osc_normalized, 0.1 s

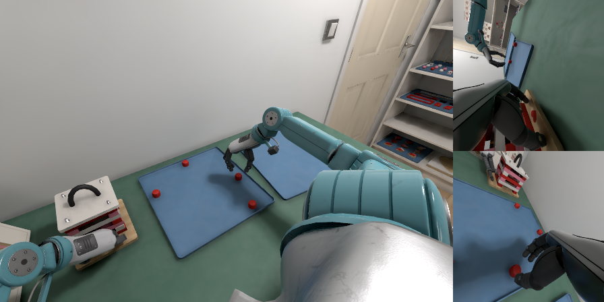R 373 -581 59, 0 0 -100, 96 28 0, 36, tips 15 21 125, 24 72 126, 6 72 126. L 539 -166 24, 46 -21 -86, 40 92 -1, 49, tips 12 -3 124, 14 -89 125, 6 -43 74. Base. Head -59 37. Camera 117 -73 560, 41 -68 -60, -86 -52 0

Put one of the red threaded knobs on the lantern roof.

[0.000, 0.000, 0.000, 0.000, 0.000, 0.000, 0.25, 0.000, 0.000, 0.000, 0.000, 0.000, 0.000, 0.000, 0.000, 0.000, 0.000, 0.000, 0.000, 0.000, 0.000, 0.000, 0.30, 0.010, -0.005, 0.004, 0.007, -0.001, 0.000, 0.000, 0.000, 0.000, 0.000, 0.000, 0.000, 0.000, 0.000]
